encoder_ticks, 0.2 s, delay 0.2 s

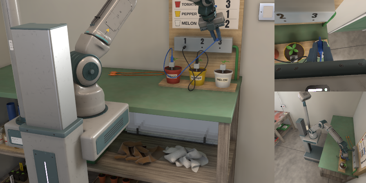R joints 28 38 -8 71 12 41 -42, 668 -390 243, 45 -25 -86, -4 -97 26, 13. Torso joints 536. Base. Camera -915 -595 540, 88 35 -33, 35 -93 -4
2371,2485,1952,2851,2180,2513,1575,13,536,0,0,2048

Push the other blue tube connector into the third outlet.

2368,2557,1969,2803,2180,2476,1553,0,536,0,0,2048
